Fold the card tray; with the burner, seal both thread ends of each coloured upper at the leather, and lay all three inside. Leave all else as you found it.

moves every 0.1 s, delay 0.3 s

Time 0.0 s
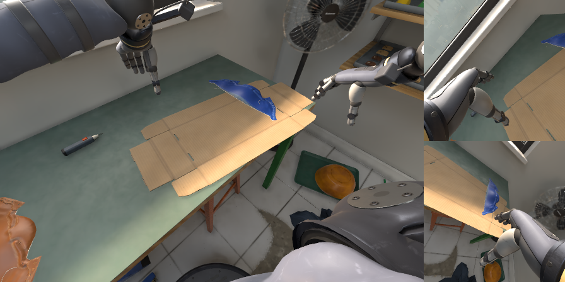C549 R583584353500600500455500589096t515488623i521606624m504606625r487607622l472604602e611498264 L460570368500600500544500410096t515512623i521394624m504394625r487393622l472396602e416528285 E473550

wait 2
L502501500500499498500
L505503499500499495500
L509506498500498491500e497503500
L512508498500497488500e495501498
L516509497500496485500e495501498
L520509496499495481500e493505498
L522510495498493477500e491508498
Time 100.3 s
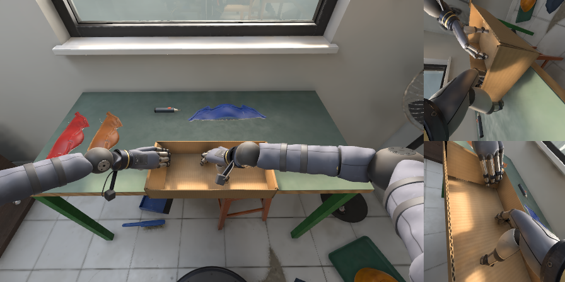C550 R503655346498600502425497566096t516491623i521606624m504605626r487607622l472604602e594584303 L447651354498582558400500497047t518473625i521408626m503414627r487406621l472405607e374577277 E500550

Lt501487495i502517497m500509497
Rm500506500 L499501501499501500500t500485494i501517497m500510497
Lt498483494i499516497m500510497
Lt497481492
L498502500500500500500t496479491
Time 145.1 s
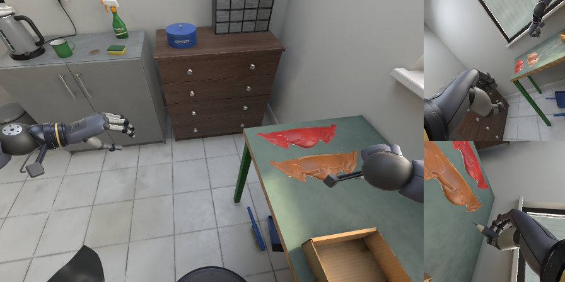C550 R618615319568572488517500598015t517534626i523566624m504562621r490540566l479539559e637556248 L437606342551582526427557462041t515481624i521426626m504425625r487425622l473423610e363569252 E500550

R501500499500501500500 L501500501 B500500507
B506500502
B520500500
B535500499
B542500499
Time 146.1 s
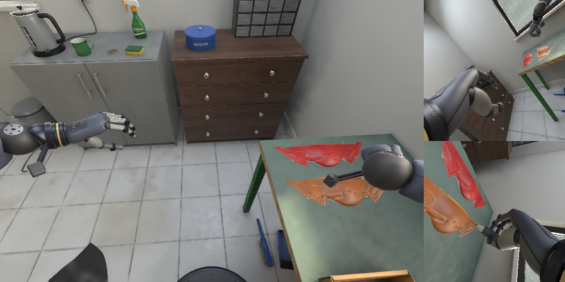C550 R618616318568572487518501598015t517534626i523566624m504562621r490540566l479539559e637556246 L437607342551582526427557462041t515481624i521426626m504425625r487425622l473423610e364569250 E500550

hold
hold
L500501502
hold
R500499497
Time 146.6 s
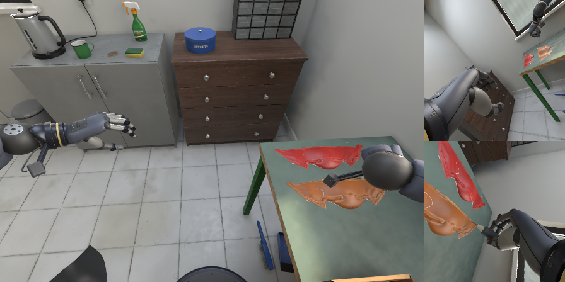C550 R618615319568572488518500598015t517534626i523566624m504562621r490540566l479539559e637556249 L437606343551582527427557462041t515481624i521426626m504425625r487425622l473423610e364569253 E500550

hold
hold
R494512500500498500500
R488524498500496500500
R482534497500495500500
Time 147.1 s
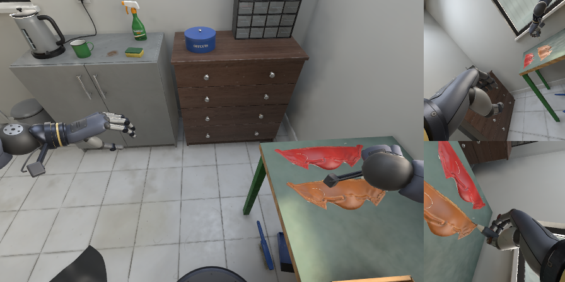C550 R618616319568572487518500598015t517534626i523566624m504562621r490540566l479539559e637556248 L437606343551582527427557462041t515481624i521426626m504425625r487425622l473423610e363569252 E500550

R480539497500494500500
R483538498500495500500
R488532498500496500500
R492526498
R495522499
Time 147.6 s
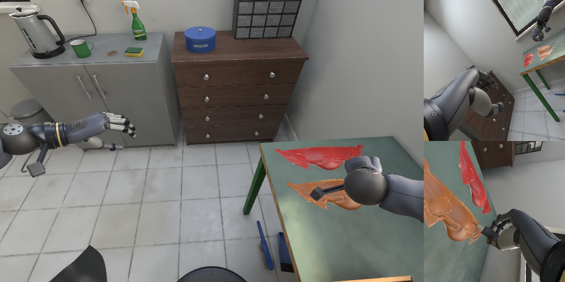C550 R611629318569572492511500599015t517534626i523566624m504562621r490540566l479539559e636562254 L437606343551582526427557462041t515481624i521426626m504425625r487425622l473423610e363569252 E500550

R497513500
R499505500
hold
hold
hold
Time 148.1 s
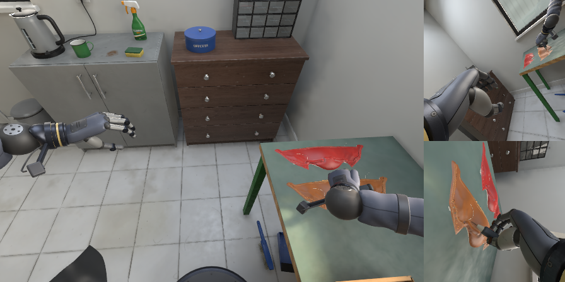C550 R607642317569572495508500600015t517534626i523566624m504562621r490540566l479539559e633569259 L437606343551582526427557462041t515481624i521426626m504425625r487425622l473423610e363569252 E500550

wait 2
R499502502
R498505505
R500505505
R502503503
R502502501
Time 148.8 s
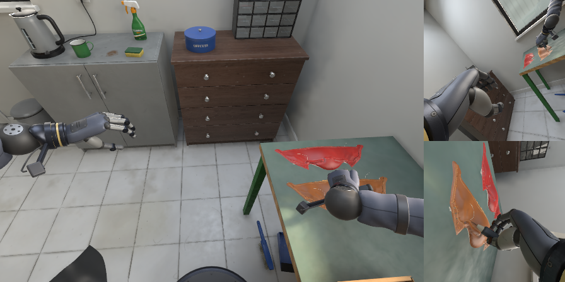C550 R607643318569572495508500600015t517534626i523566624m504562621r490540566l479539559e633569259 L437606343551582526427557462041t515481624i521426626m504425625r487425622l473423610e364569252 E500550

hold
R500500500
hold
R501500501
hold
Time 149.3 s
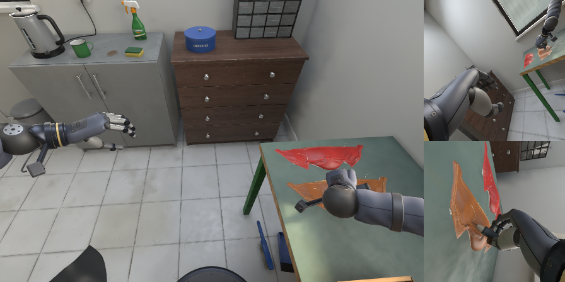C550 R607644319569572495508500600015t517534626i523566624m504562621r490540566l479539559e633570260 L437606343551582526427557462041t515481624i521426626m504425625r487425622l473423610e364569252 E500550

R501500500
hold
R500501500
hold
R500501500
R501500500
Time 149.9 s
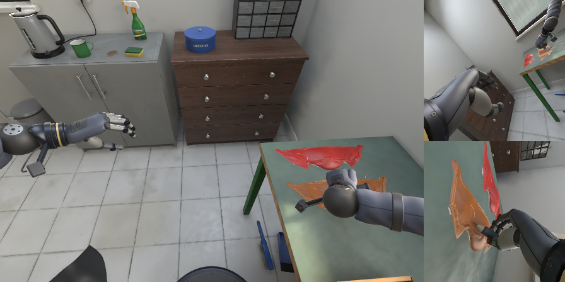C550 R608644319569572495508500600015t517534626i523566624m504562621r490540566l479539559e633570260 L437606343551582526427557462041t515481624i521426626m504425625r487425622l473423610e364569252 E500550

R501500500
hold
hold
R501501500
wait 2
R500500501
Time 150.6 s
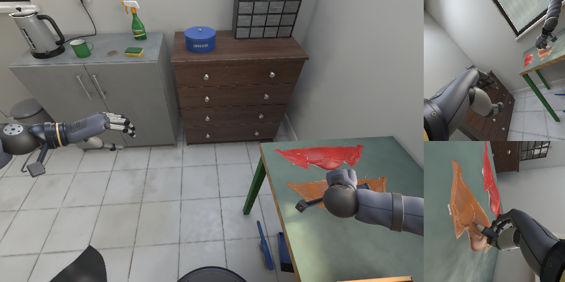C550 R608645320569572495508500600015t517534626i523566624m504562621r490540566l479539559e633570260 L437606343551582526427557462041t515481624i521426626m504425625r487425622l473423610e364569252 E500550

hold
R501500500
hold
hold
hold
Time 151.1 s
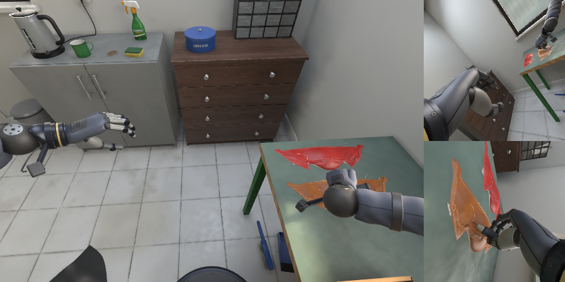C550 R608645320569572495508500600015t517534626i523566624m504562621r490540566l479539559e633570260 L437606343551582526427557462041t515481624i521426626m504425625r487425622l473423610e364569252 E500550

hold
R500499499
R496496498
R493492496
R494492496
R499494495
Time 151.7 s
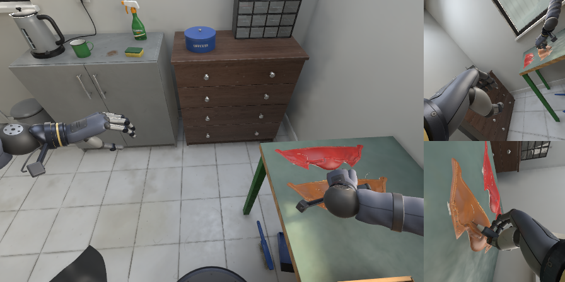C550 R608645319569572494508500600015t517534626i523566624m504562621r490540566l479539559e633570259 L437606343551582526427557462041t515481624i521426626m504425625r487425622l473423610e364569252 E500550

hold
hold
hold
hold
hold
